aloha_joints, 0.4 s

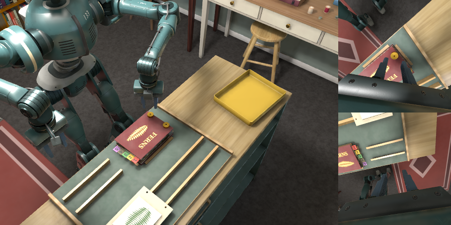R joints -32 131 29 89 -55 82 -163, 465 -378 268, 0 1 -100, 1 -100 -1, 42. L joints 96 17 -97 86 96 -85 -164, 477 28 128, 0 0 -100, 80 60 0, 36. Torso joints 409. Base. Camera 1084 -568 1085, -42 49 -76, 76 64 0
[1.673, 0.294, -1.701, 1.506, 1.679, -1.478, -2.866, 0.32, -0.553, 2.286, 0.512, 1.551, -0.963, 1.436, -2.838, 0.38, 0.409, 0.000, 0.000, 0.000]

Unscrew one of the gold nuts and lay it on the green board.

[1.615, 0.287, -1.725, 1.499, 1.629, -1.434, -2.862, 0.29, -0.553, 2.287, 0.513, 1.551, -0.963, 1.436, -2.838, 0.38, 0.409, 0.000, 0.000, 0.000]
